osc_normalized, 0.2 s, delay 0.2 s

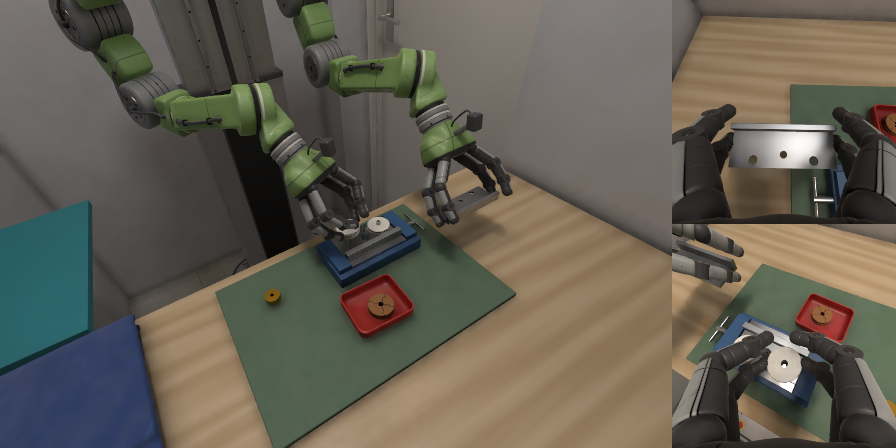R 494 17 101, 63 33 -71, 47 -88 1, 16, tips 18 -18 144, 18 14 143, -18 27 146, -18 -27 146. L 584 214 107, 71 1 -71, 1 -100 0, 108, tips 18 62 147, 18 -62 147, -18 -64 146, -18 64 146. Base. Camera 887 -194 494, -68 31 -66, 49 87 -9

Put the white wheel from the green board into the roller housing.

[-0.008, 0.002, -0.052, 0.009, 0.004, 0.000, 0.74, 0.000, 0.000, 0.000, 0.000, 0.000, 0.000, 0.000, 0.000, 0.000, 0.000, 0.000, 0.000, 0.000, 0.000, 0.000, 0.000, 0.000, 0.000, -0.71, 0.000, 0.000, 0.000, 0.000, 0.000, 0.000, 0.000, 0.000, 0.000, 0.000, 0.000, 0.000, 0.000, 0.000, 0.000]
